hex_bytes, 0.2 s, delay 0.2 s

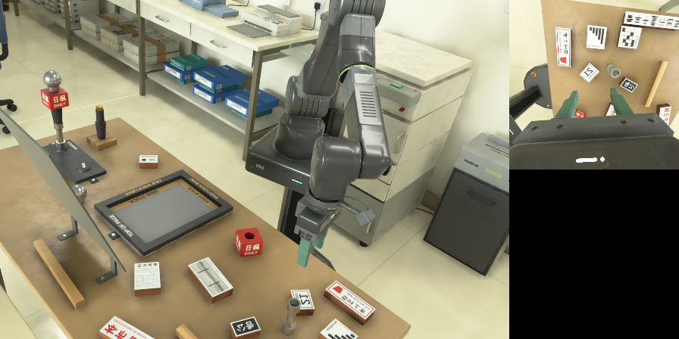R 191 626 685, 0 100 1, -56 1 -83, 59. Base. Camera 1609, 6 54 84, 99 -12 0

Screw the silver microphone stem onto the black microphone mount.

7F38D59337FE8156DD759800800800
